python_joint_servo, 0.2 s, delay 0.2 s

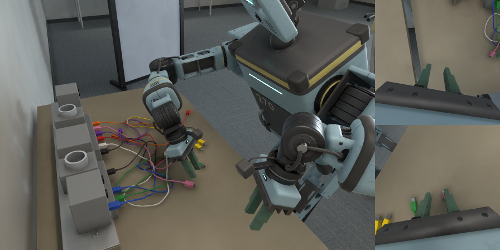R joints 109 19 -88 96 102 -75 -61, 425 25 54, -31 32 -90, 72 70 0, 32. L joints 151 79 -107 125 95 -81 26, 446 353 196, 27 -11 -96, -34 -94 1, 32. Torso joints 362. Base. Camera 739 675 680, -34 -77 -53, -91 41 0
right.servo_j([1.905, 0.337, -1.543, 1.676, 1.782, -1.315, -1.059])
right.gripper.move(0.032)
left.servo_j([2.630, 1.378, -1.875, 2.178, 1.657, -1.419, 0.453])
left.gripper.move(0.032)
torso.move(0.362)
base.move(0.000, 0.000, 0.000)

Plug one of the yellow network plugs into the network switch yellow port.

right.servo_j([1.918, 0.716, -1.551, 2.128, 1.667, -1.184, -0.643])
left.servo_j([2.631, 1.379, -1.875, 2.178, 1.658, -1.420, 0.452])
